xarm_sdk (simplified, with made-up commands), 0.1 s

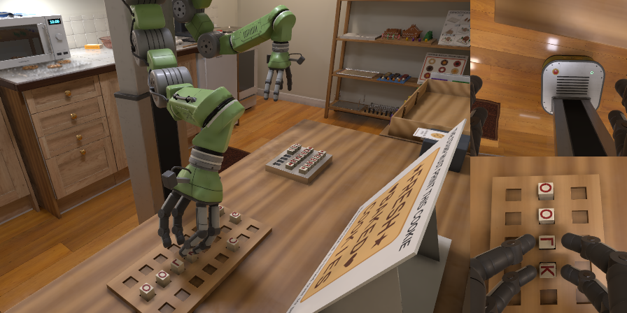R 458 -604 59, -8 -46 -88, -99 16 1, 25, tips 18 -20 146, 18 21 147, -18 20 146, -18 -21 147. L 344 180 127, 0 0 -100, 0 -100 0, 126, tips 18 74 147, 18 -74 147, -18 -74 147, -18 74 147. Base. Camera 773 -978 486, -42 78 -46, 89 46 -2
right.set_servo_cartesian([458.3, -603.6, 59.2, 179.7, -27.9, -99.3])
right.set_gripper_position(167)
right.move_thumb(18.4, -20.1, 146.3)
right.move_index(18.4, 20.7, 146.6)
right.move_middle(-18.4, 20.2, 146.4)
right.move_ring(-18.4, -21.0, 146.8)
left.set_servo_cartesian([343.5, 180.4, 127.3, -179.9, 0.1, 0.0])
left.set_gripper_position(850)
left.move_thumb(18.4, 74.0, 146.6)
left.move_index(18.4, -74.1, 146.5)
left.move_middle(-18.4, -74.1, 146.5)
left.move_ring(-18.4, 74.1, 146.5)
base.move(0.0, 0.0, 0.0)

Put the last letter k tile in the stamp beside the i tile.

right.set_servo_cartesian([458.9, -603.0, 59.2, 179.8, -28.1, -99.3])
right.move_thumb(18.4, -19.5, 146.3)
right.move_index(18.4, 20.2, 146.9)
right.move_middle(-18.4, 20.2, 146.3)
right.move_ring(-18.4, -20.7, 146.4)
left.set_servo_cartesian([343.5, 180.5, 127.2, -180.0, 0.0, 0.0])
base.move(-0.1, 0.0, 0.0)
